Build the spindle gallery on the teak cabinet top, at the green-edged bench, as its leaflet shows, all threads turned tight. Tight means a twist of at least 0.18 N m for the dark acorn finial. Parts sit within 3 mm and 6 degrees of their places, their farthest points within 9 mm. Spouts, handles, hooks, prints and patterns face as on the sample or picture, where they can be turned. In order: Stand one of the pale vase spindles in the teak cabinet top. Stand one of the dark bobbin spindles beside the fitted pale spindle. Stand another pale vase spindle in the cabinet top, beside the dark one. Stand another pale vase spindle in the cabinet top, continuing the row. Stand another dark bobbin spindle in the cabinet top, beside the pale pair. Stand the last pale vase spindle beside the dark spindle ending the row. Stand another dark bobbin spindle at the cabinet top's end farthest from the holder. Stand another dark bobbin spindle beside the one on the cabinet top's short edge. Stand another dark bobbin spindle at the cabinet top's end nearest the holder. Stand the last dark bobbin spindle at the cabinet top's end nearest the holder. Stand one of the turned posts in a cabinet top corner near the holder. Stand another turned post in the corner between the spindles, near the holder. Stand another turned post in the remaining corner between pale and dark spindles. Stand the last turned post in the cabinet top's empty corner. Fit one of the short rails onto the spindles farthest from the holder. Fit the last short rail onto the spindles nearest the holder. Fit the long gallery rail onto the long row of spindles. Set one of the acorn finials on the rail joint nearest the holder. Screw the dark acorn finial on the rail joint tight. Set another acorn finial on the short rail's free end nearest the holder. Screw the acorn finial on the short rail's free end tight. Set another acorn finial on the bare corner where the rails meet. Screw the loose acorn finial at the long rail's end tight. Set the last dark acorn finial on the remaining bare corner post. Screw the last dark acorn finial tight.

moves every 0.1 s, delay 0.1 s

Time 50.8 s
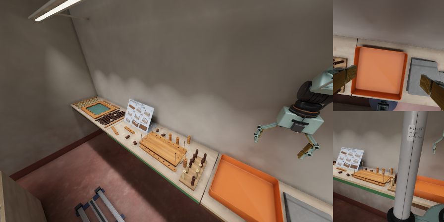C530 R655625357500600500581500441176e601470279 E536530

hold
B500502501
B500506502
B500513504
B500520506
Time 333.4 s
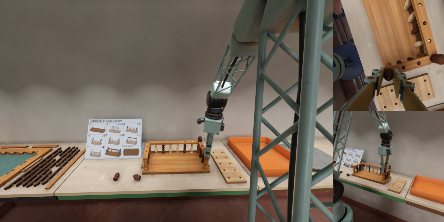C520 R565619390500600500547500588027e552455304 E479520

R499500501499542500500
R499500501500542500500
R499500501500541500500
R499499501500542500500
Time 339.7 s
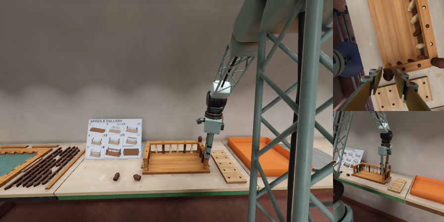C520 R565619390500600500526500596040e552455304 E479520

R500500500500458500500
R500500500500459500500
R500500500500459500500
R500500500500459500500
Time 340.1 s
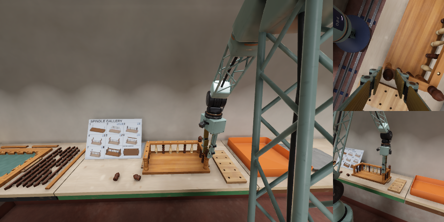C520 R565619390500600500466500594040e552455304 E479520

R500500500500459500500
R500500500500459500500
R500500500500461501460
R500500500500474501500
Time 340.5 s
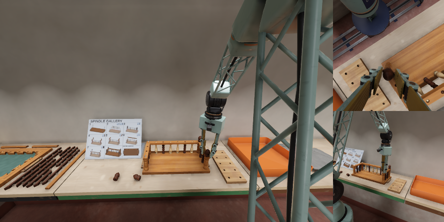C520 R565619390500600499418500557040e552455304 E479520

R500500500500488500500
R500500500
hold
hold
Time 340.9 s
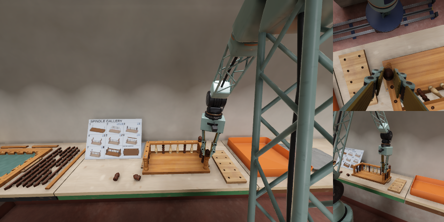C520 R565619390500600499406500534027e552455305 E479520

hold
hold
R499500500500517500500
R499500500500534500500
R499500500500542500500
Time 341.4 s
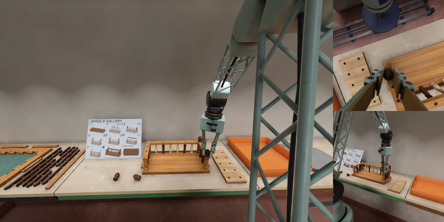C520 R565619390500600499413500549027e552455304 E479520

R499500500500542500500
R499500500500542500500
R499500500500542500500
R499500500500542500500
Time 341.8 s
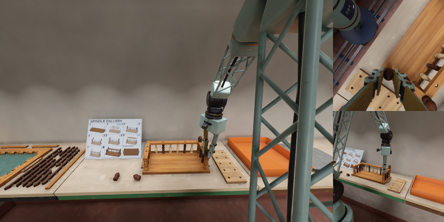C520 R565619390500600500456500590027e552455304 E479520

R499500501500542500500
R499500501500542500500
R499500501500542500500
R499500501500542500500
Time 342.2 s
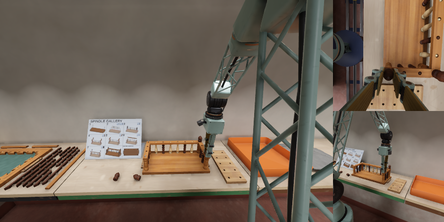C520 R565619390499600500516500599027e552455304 E479520

R499500501500542500500
R499500501500542500500
R499500501500542500500
R499500501499541500500
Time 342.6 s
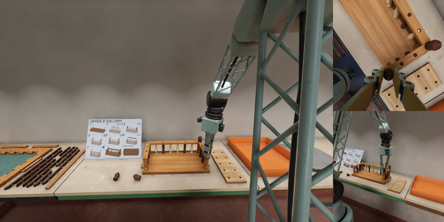C520 R565619390500600500569500572027e552455304 E479520

R499500501499542500500
R499500501500542500500
R499500501500542500500
R499500501500542500500
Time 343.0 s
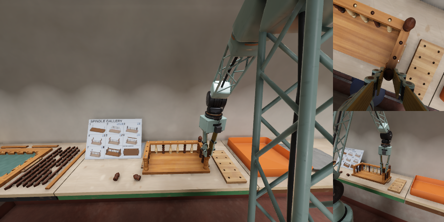C520 R565619390500600500598500520027e552455304 E479520

R499500501500542500500
R500499501500542500500
R500499501500542500500
R500499501500542500500
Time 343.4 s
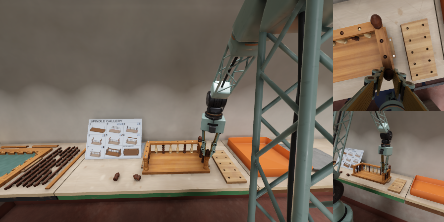C520 R565619390500600500592500461027e552455304 E479520

R500499501500542500500
R500499501500542500500
R500499501500542500500
R500499501500542500500
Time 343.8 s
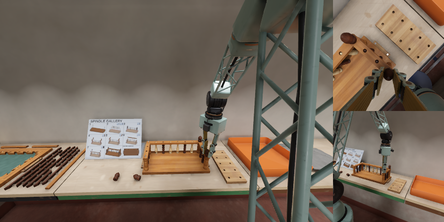C520 R565619390500600500553500415027e552455304 E479520

R500499501500542500500
R500499501500542500500
R500499501500542500500
R500499501500542500500
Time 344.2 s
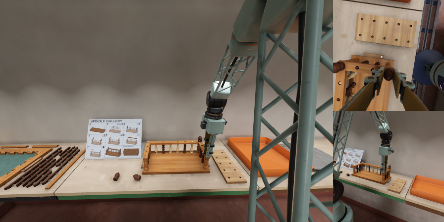C520 R565619390500600500495500400027e552455304 E479520

R500499501500542500500
R500500501500542500500
R500500501500538500500
R500500500500530500500
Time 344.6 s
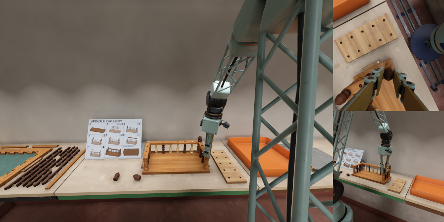C520 R565619390500600500440499420028e552455304 E479520

R500499500500521500500
R500499500500513500500
R500499500500509500500
R500500500500507500500
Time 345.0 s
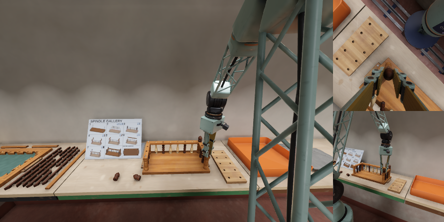C520 R565619390500600500421499439027e552455304 E479520

R500500500500506500500
hold
hold
R500500500500501500515
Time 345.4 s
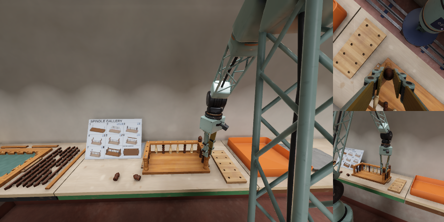C520 R565619390500600500417500444027e552455304 E479520

hold
hold
hold
hold
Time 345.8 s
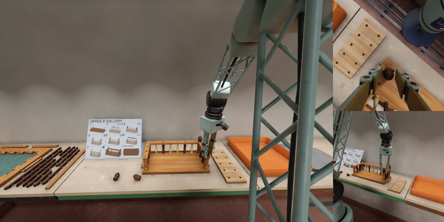C520 R565619390500600500417500444042e552455304 E479520

hold
R500491500
R500482500500499500509
R498471499501496500500
R495466500501493501500
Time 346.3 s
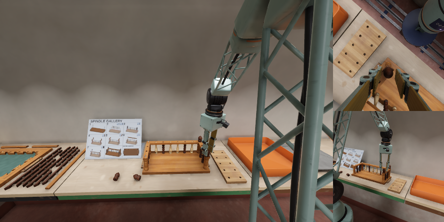C520 R565614390500600500417500444044e552454302 E479520

R484468498502488502500
R473478499502484502500
R463489497502482503500
R460497497502481503500
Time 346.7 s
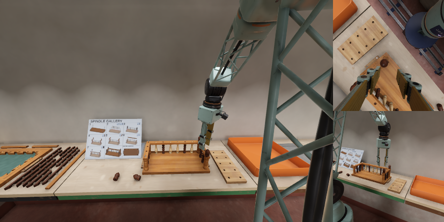C520 R557602390498600503430501429052e549451291 E479520

R460503496502481504500
R459506496502482505500
R459506496502482506500
R459505496501482505500
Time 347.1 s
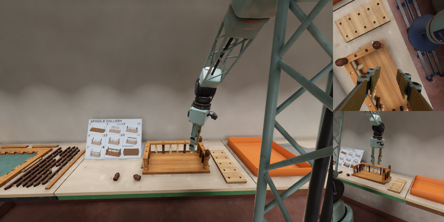C520 R540603388493600505451501413052e545451288 E479520

R460505496501481505500
R459506496501481506500
R459506496501482506500
R459506497500482506500
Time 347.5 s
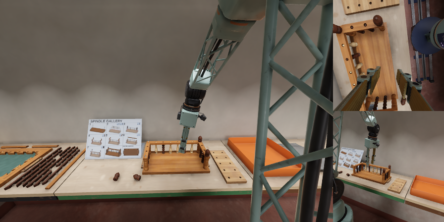C520 R522605386487599504477501403052e542451289 E479520

R459506496500482506500
R460506496500482507500
R459505496500482507500
R459506497499481506500
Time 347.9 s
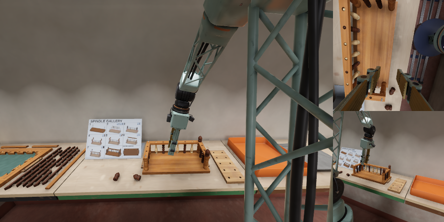C520 R505608385481598500503500400052e539452293 E479520

R459506496499481506500
R459506496499482506500
R460506496498482506500
R459506497498482506500
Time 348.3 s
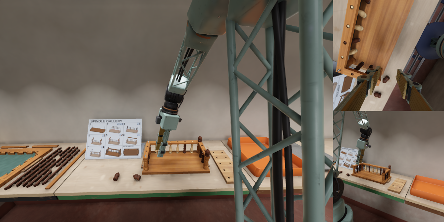C520 R488610383476597493530500404052e533454300 E479520

R459506496498482506500
R459505495498482505500
R460506496497482505500
R459506497497482505500
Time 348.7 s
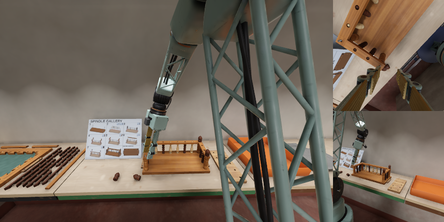C520 R471612381475595483554499416052e526457308 E479520

R460507497497482505500
R460507496497482505500
R460508496497482505500
R460509496497482504500
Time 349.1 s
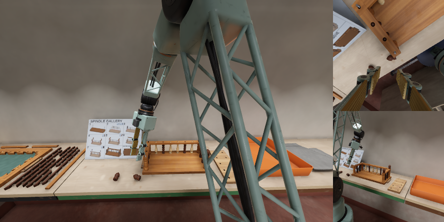C520 R454614380477593473575499433052e516462317 E479520

R460512496496482504500
R461515496496482504500
R464518497496482504500
R466521496496482503500
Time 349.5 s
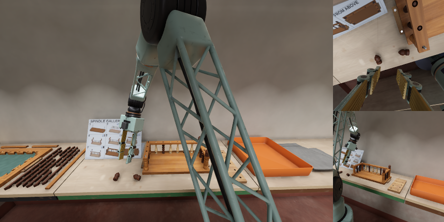C520 R438619378483591462590499456052e503470327 E479520

R470527497496483503500
R474531497496483502500
R481533498496484502500
R487533498497485502500
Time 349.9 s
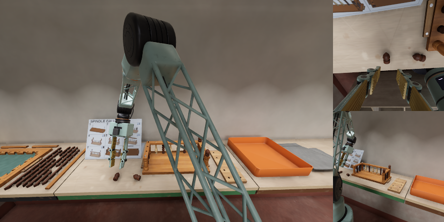C520 R426631377492588453598499482052e488482338 E479520

R494526499498488502500
R498518500499493501500
R500509500500497501500
R500503500
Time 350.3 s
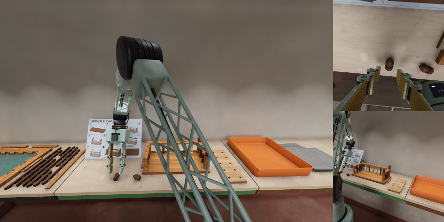C520 R423641376499586450600500497052e479492346 E479520

hold
hold
R500500500500500500500
hold
R500503500
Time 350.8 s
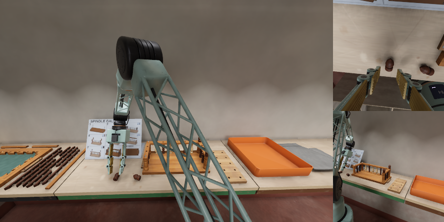C520 R423641377498587450600500497052e478492346 E479520

R500507500
R500512500
R500515500
R500515500
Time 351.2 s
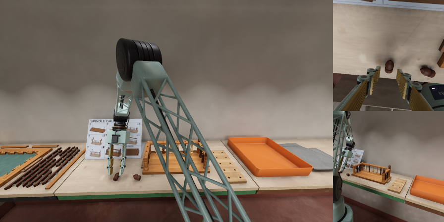C520 R423643377498586450600500497052e478493347 E479520

R500514500
R500510500500501500460
R500505500500501500460
R500501501501500500460
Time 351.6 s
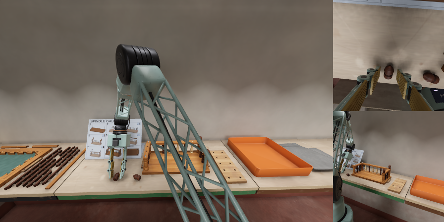C520 R423649376498586449600500497051e476496349 E479520

R500500500501500500460
hold
hold
hold
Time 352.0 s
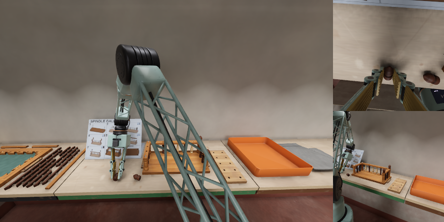C520 R423650376498586450600500497028e476496349 E479520

hold
R500494500501499500500
R500487501502497500500
R503483504506494500500
R506483507509490500500
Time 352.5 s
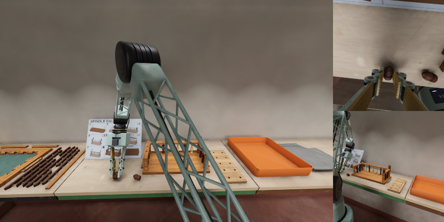C520 R423646377499588452600500499027e477494348 E479520

R509484509512487500500
R511485511513486501500
R513487513513486501500
R515488515513487502500
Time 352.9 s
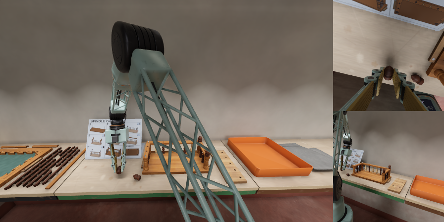C520 R427640380504594465599501515027e480486339 E479520

R515489515513487503500
R515489515513486503500
R514489515513486503500
R514490515513487504500
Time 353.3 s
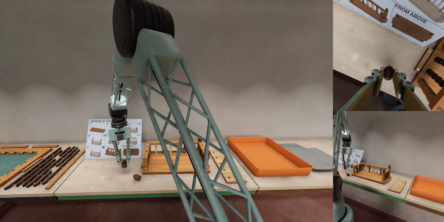C520 R434635388505599485593501537027e486478330 E479520

R515490515513487505500
R515490515512487506500
R515489516511486507500
R515489516511486507500
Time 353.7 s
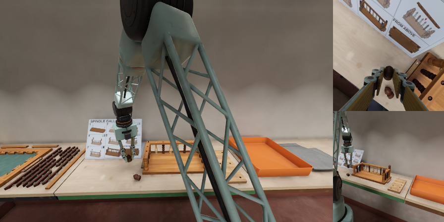C520 R440631394497600503584501554027e495470321 E479520

R514489515511487508500
R514490514510487508500
R514491514509487508500
R513491514508488508500
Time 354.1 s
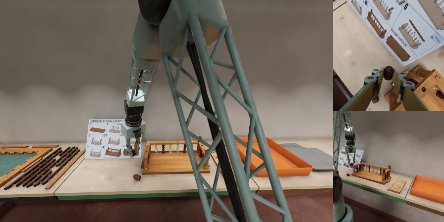C520 R446627400484597515571501571027e505464315 E479520

R512491513507490508500
R511492511506491507500
R510493510505491507500
R509493510505491507500
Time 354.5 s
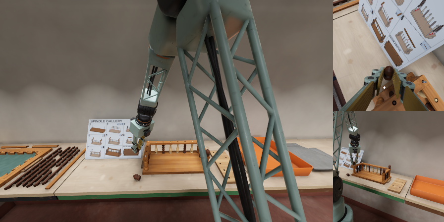C520 R451623405470593521559501580027e514461314 E479520

R510493510505491507500
R510493510505491507500
R510493510504491507500
R510493511504490508500
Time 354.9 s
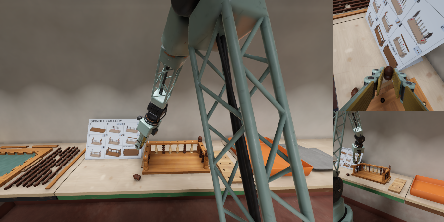C520 R455620410458588523548500588027e520460315 E479520

R511492512505489510500
R513491514505487511500
R514490515504487512500
R514490515503486513500
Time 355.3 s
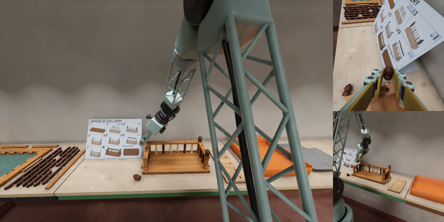C520 R459617414445581521535500594027e527462320 E479520

R514490515503486513500
R514491516503486513500
R514493515502487513500
R514498514501487513500
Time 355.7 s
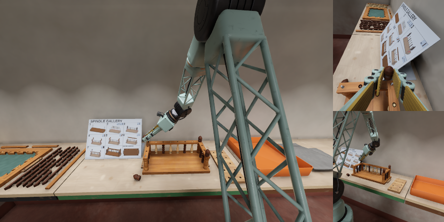C520 R466612421427567510513500599027e535467332 E479520

R512502512500488512500
R508506507500491510500
R503507502500494507500
R501505500
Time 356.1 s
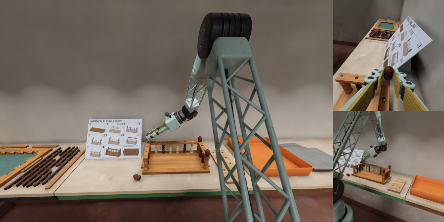C520 R470613426417556498498500600027e542476348 E479520

hold
hold
hold
R499505499
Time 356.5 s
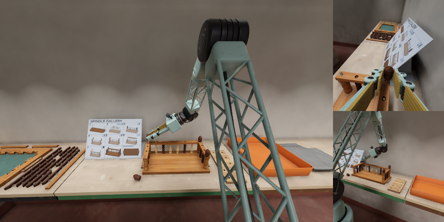C520 R470614426416554497497500600027e543478351 E479520

R499510499
R499512499
R500509499
hold
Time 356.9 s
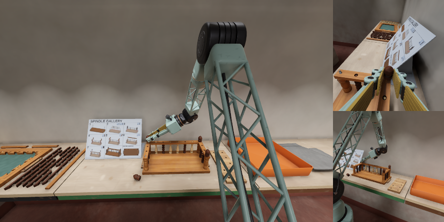C520 R470616426415553498497500600027e543480353 E479520

hold
R500502500
R500499500
R501500499
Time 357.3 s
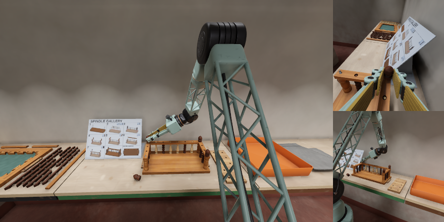C520 R470616425416554497497500600027e543480353 E479520

R501502499
R500504500
R500506501
hold
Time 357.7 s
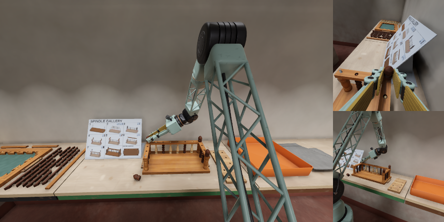C520 R470617425416554497497500600027e543480353 E479520

hold
hold
R500502500
R499503500
hold
